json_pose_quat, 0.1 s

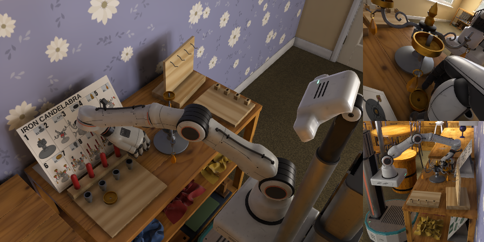R 639 140 22, 12 -20 -97, -84 -54 1, 41, tips 22 23 177, 22 109 178, 9 62 106, -14 57 94, -31 56 85. Base. Camera -103 727 1154, 44 -53 -72, -76 -65 1
{"arm": {"position": [0.639, 0.140, 0.022], "rotation": [0.060, 0.871, -0.476, 0.104], "gripper": 0.041, "thumb": [0.022, 0.023, 0.177], "index": [0.022, 0.109, 0.178], "middle": [0.009, 0.062, 0.106], "ring": [-0.014, 0.057, 0.094], "little": [-0.031, 0.056, 0.085]}, "base": [0.000, 0.000, 0.000]}

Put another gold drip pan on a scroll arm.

{"arm": {"gripper": 0.033, "thumb": [0.022, 0.029, 0.177], "index": [0.022, 0.104, 0.178], "middle": [0.009, 0.062, 0.105], "little": [-0.030, 0.056, 0.085]}}
